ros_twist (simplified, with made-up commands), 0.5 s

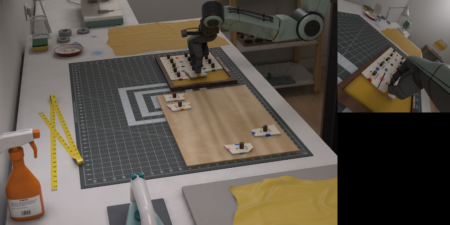R 427 -346 45, 0 0 -100, -47 -88 0, 0, tips 20 42 149, 22 68 150, 8 54 76, -13 52 68. Base. Camera 1790 1010 795, -60 -67 -44, -73 68 -5

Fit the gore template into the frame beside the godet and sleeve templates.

twist: {linear: {x: 0.002, y: -0.007, z: -0.014}, angular: {x: 0.00, y: 0.00, z: 0.02}}
gripper: {position: 0.000}
thumb: {thumb_x: 0.000, thumb_y: 0.000, thumb_z: 0.000}
index: {index_x: 0.000, index_y: 0.000, index_z: 0.000}
middle: {middle_x: 0.000, middle_y: 0.000, middle_z: 0.000}
ring: {ring_x: 0.000, ring_y: 0.000, ring_z: 0.000}
cmd_vel: {linear: {x: 0.000, y: 0.000}, angular: {z: 0.000}}
